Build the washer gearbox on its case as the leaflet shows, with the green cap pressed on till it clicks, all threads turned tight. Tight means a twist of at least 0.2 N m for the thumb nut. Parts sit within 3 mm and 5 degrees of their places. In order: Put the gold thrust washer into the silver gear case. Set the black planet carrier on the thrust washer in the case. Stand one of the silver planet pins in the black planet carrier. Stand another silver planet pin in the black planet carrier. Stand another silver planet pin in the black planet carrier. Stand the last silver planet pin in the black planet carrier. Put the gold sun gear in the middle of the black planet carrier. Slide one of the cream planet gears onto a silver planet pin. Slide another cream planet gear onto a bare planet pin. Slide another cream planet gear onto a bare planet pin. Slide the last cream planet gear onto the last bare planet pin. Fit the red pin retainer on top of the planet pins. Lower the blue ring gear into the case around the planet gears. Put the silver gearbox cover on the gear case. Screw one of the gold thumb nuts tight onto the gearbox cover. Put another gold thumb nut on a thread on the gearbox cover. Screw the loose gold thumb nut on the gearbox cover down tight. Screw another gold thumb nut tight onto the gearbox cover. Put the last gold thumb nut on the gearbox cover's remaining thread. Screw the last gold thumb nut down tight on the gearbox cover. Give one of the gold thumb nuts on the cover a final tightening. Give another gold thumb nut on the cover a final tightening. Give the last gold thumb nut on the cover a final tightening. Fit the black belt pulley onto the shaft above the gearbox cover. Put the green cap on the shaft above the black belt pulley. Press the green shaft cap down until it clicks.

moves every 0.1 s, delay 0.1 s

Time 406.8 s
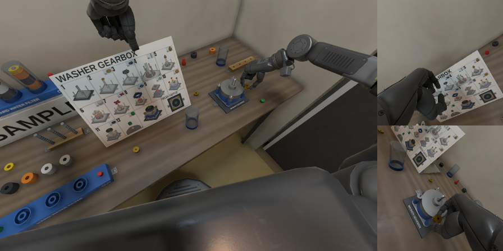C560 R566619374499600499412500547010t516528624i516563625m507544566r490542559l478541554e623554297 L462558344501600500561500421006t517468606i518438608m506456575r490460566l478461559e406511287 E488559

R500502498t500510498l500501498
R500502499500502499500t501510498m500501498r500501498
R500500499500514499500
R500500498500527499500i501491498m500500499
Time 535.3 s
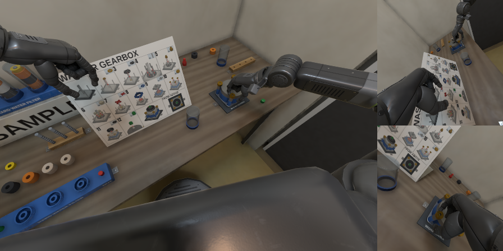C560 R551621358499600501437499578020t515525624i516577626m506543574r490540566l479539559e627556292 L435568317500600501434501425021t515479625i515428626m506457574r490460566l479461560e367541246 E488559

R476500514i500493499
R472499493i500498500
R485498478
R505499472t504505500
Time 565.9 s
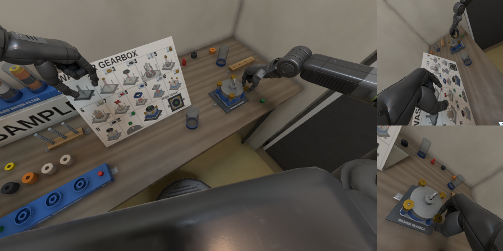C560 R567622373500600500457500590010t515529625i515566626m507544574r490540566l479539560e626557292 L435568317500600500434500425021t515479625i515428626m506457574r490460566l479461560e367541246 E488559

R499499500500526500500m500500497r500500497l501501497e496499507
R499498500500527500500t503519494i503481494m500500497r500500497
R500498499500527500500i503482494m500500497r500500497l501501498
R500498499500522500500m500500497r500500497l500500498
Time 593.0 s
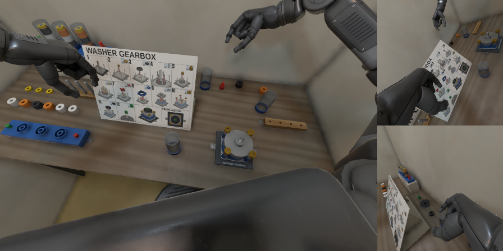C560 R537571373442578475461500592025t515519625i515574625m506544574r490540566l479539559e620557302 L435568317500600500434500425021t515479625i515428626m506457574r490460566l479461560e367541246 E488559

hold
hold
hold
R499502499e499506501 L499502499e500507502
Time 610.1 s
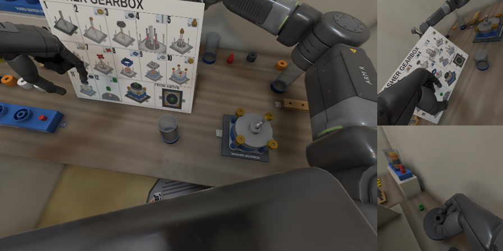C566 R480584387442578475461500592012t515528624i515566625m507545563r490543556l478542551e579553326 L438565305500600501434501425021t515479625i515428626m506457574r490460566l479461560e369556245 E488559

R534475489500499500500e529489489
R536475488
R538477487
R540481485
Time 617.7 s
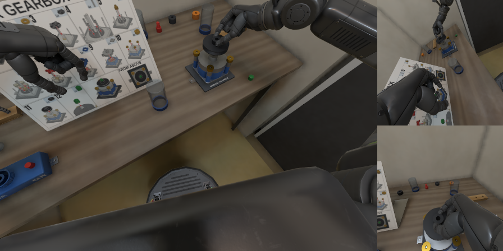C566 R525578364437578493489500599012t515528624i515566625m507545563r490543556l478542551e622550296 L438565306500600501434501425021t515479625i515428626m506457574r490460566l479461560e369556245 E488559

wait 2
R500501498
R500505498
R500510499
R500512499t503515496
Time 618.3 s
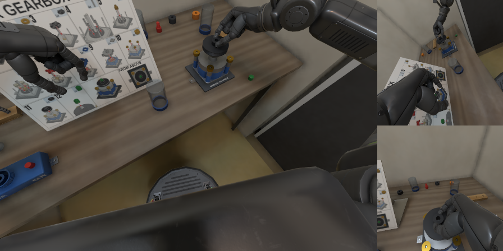C566 R525579364437578493489500599012t515528624i515566625m507545563r490543556l478542551e622551296 L438565306500600501434501425021t515479625i515428626m506457574r490460566l479461560e369556245 E488559

R500511499
R500509499
R500507499
R500505499
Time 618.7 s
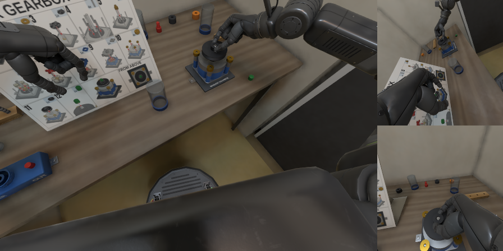C566 R525584364437578493489500599012t515528624i515566625m507545563r490543556l478542551e622552296 L438565306500600501434501425021t515479625i515428626m506457574r490460566l479461560e369556245 E488559

hold
hold
hold
R500499499t501512497i502488497
Rt501504499i501496499
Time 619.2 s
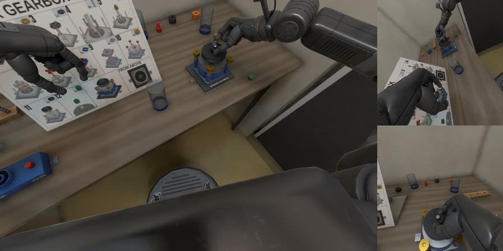C566 R525585364437578493489500599012t515528624i515566625m507545563r490543556l478542551e622553296 L438565306500600501434501425021t515479625i515428626m506457574r490460566l479461560e369556245 E488559

Rt500499500i500501500
R500498498t500499500i500501500
R500491498t500498500i500501500
R500483499t500498500i500502500
R500477499t500495500i500505500m500500502r500499501l500499501e501491500
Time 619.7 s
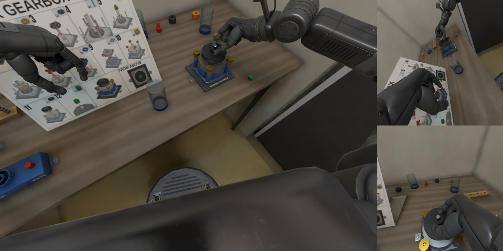C566 R525585364437578493489500599015t515526624i515568625m507545563r490543556l478542551e622552296 L438565306500600501434501425021t515479625i515428626m506457574r490460566l479461560e369556245 E488559

R500478499499499500500m500499505r500498504l500500503
R500485499m499500506l501498505
R500492499m499500506r500497504l500499503
Rm500500505r500499505l501498503
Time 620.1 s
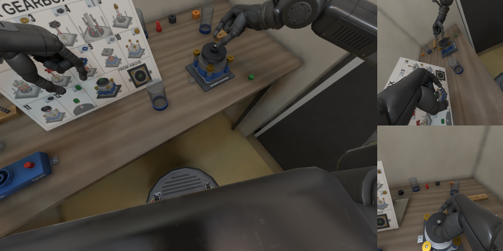C566 R525577364437578492488501599022t515521624i515573625m507544568r490541560l478541554e622549296 L438565305500600501434501425021t515479625i515428626m506457574r490460566l479461560e369556246 E488559

Rt500499500m500499504l501499503
Rm500500502r500501503
R504498499501500498500i500499500m500500502r500500502l500500502
R512496497501498495500t501511499i502488498m500501500r500501500l500500501
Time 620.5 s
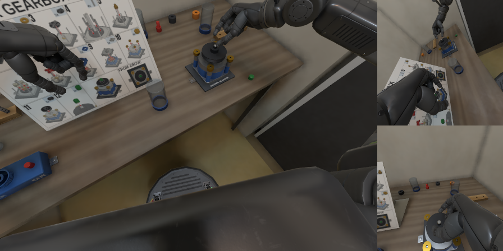C566 R525577364437577492488501599023t515521624i515573625m506543573r490540565l479539558e622549296 L438565305500600501434501425021t515479625i515428626m506457574r490460566l479461560e369556246 E488559

R522497495502496489500t500501501i500497500m500500501r500500501l500500501
R533502493503494484500t500505499i500495499
R541512492504492480500t501518495i502483495m500500498r500500498l500501498
R547522491504491477500t500499500i500502500m500500501r499500500l501500500
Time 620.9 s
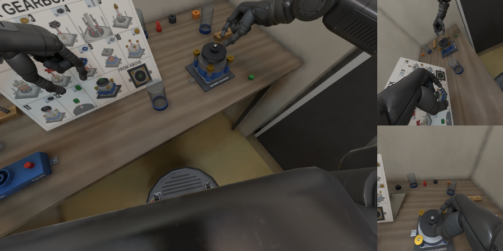C566 R533577363448585492484500599016t515525624i516568625m506544574r490540566l479539560e624548294 L438565305500600501434501425021t515479625i515428626m506457574r490460566l479461560e369556246 E488559

R548531490505490476500i499508502m500500501r500500501l500500501
R547538489506491476500
R543540490506492478500
R537538491505493481500
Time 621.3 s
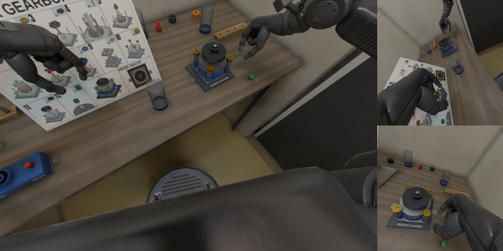C566 R552588360476597494472499596016t515525624i516569625m506544574r490540566l478539560e628549286 L438565305500600501434501425021t515479625i515428626m506457574r490460566l479461560e369556246 E488559

R529531493504494485500
R522524495504495489500
R514514497503497493500
hold
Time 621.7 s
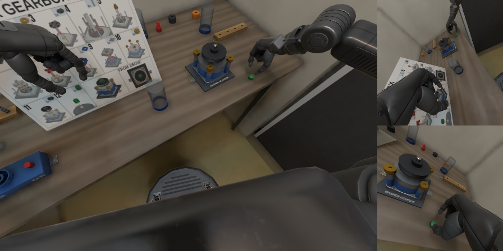C566 R565601358497600499464500593017t515524624i515569625m506544574r490540566l478539560e631550280 L438565305500600501434501425021t515479625i515428626m506457574r490460566l479461560e369556246 E488559

hold
R499499499
hold
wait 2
R500503500
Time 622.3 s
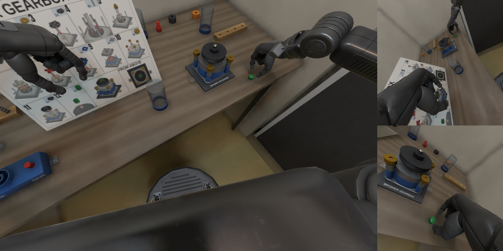C566 R567603357500600500463500593018t515524624i515569625m506544574r490540566l478539560e631551279 L438565305500600501434501425021t515479625i515428626m506457574r490460566l479461560e369556246 E488559

R500508500
R500514500
R499516499
R499514499
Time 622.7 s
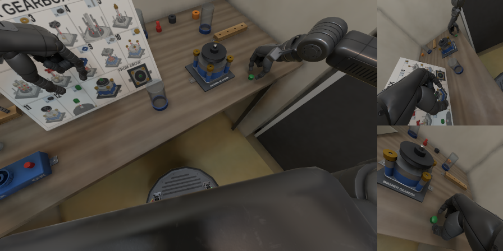C566 R567606357500600500463500593018t515524624i515569625m506544574r490540566l478539560e631551279 L438565305500600501434501425021t515479625i515428626m506457574r490460566l479461560e369556246 E488559

R499510499
R500506499
hold
R500499500
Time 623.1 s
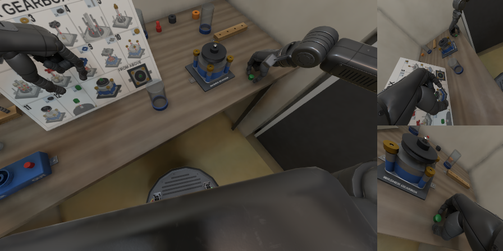C566 R567611357500600500463500593018t515524624i515569625m506544574r490540566l478539560e631552280 L438565305500600501434501425021t515479625i515428626m506457574r490460566l479461560e369556246 E488559

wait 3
Rt500502500i500497500
Rt500504500i500495500
Rt500504500i500495500
Rt500504500i500495500
Rt500503500i500495500
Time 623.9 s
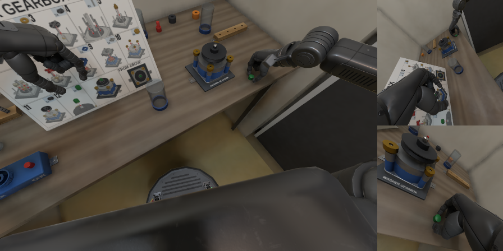C566 R567611357500600500463500593013t515527624i516566626m506544574r490540566l478539560e631552280 L438565305500600501434501425021t515479625i515428626m506457574r490460566l479461560e369556246 E488559

Rt500503500i500495500
Rt500499500i500498500
Rt500504499i501495498m500500499r500500499l501500499
Rm500500497r500500497l501500497
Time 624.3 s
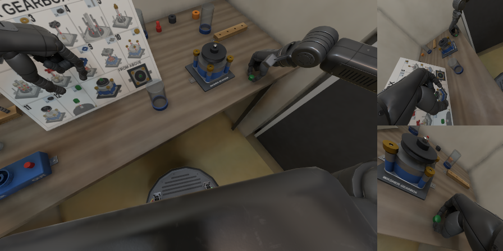C566 R567610357500600500463500593009t515529624i515561626m506544574r490540566l478539560e631552280 L438565305500600501434501425021t515479625i515428626m506457574r490460566l479461560e369556246 E488559

Rt500507499i500495499
Rm500500497r500500497l500500497
Ri501495499m500500497r500500497
Ri501494498m500500497l500501498
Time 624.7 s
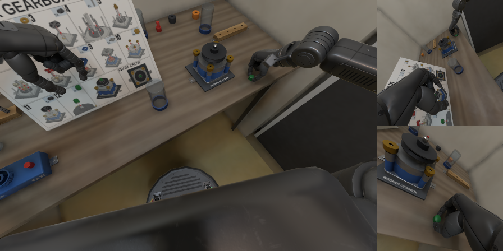C566 R567610357500600500463500593007t515530624i515561626m506544571r490540563l479539557e631552280 L438565305500600501434501425021t515479625i515428626m506457574r490460566l479461560e369556246 E488559

Rm500500497r500501498l500501498
hold
R499498499m500500498r499501498
R498489499
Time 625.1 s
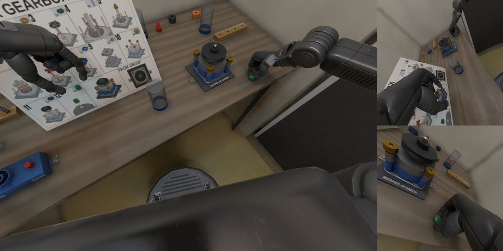C566 R567610357500600500463500593007t515530624i516560625m507544568r491541560l479540554e631552280 L438565305500600501434501425021t515479625i515428626m506457574r490460566l479461560e369556246 E488559

R496478500500499500500
R488466502500498500500e497492508
R477460504500496500500
R464452506500493500500
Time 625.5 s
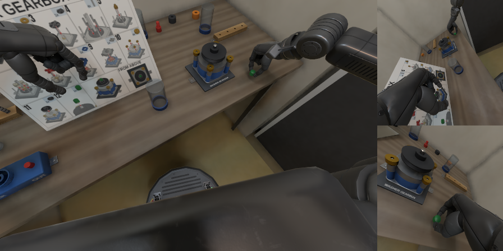C566 R564602358500600500462500592008t515530625i516560625m507544567r490541559l478540554e631551281 L438565305500600501434501425021t515479625i515428626m506457574r490460566l479461560e369556246 E488559

R456448507500491500500
R447449509500490500500
R442454510500489500500
R440463510500488500500
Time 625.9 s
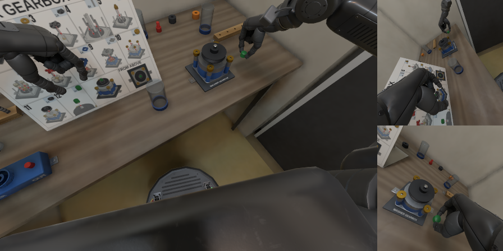C566 R547584361500600500452500587008t515530625i516560625m507544567r490541559l478540554e624547293 L438565305500600501434500425021t515479625i515428626m506457574r490460566l479461560e369556246 E488559

R444474509500489500500e464486539
R456489507500491500500
R470502504500494500500
R485506501
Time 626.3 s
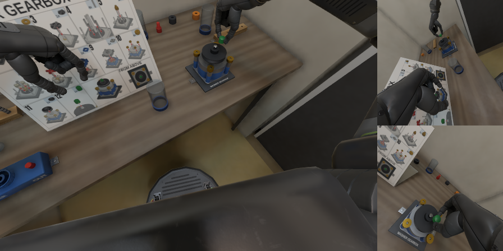C566 R527576364500600500440501580008t515530625i516560625m507544567r490541559l478540554e611543308 L438566306500600501434501425021t515479625i515428626m506457574r490460566l479461560e369556245 E488559

hold
hold
hold
Rt502506498
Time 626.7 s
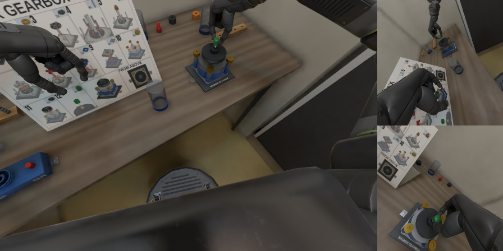C566 R525577365500600499439500579008t515530625i516560625m507544567r490541559l478540554e608543310 L438566305500600501434501425021t515479625i515428626m506457574r490460566l479461560e369556245 E488559

hold
hold
R501499500
hold
